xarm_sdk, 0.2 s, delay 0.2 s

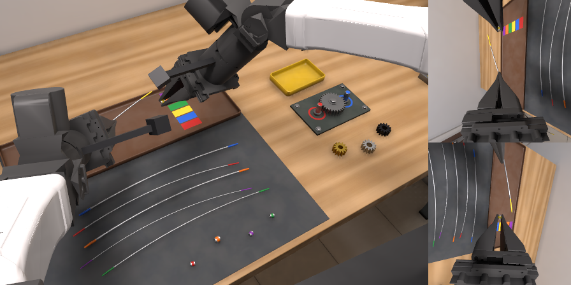R 490 41 189, 38 37 -85, 89 11 44, 7. L 463 140 200, 74 -31 -59, -66 -16 -74, 0. Camera 6 203 713, 55 -30 -78, -41 -91 5
right.set_servo_cartesian([490.4, 40.6, 188.6, 152.5, -16.6, 105.4])
right.set_gripper_position(76)
left.set_servo_cartesian([463.3, 140.1, 199.6, -128.9, -18.9, -98.3])
left.set_gripper_position(0)

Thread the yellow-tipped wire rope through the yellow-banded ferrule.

right.set_servo_cartesian([491.5, 46.1, 194.5, 152.4, -13.7, 112.1])
right.set_gripper_position(0)
left.set_servo_cartesian([457.5, 139.3, 195.1, -130.3, -16.8, -97.3])
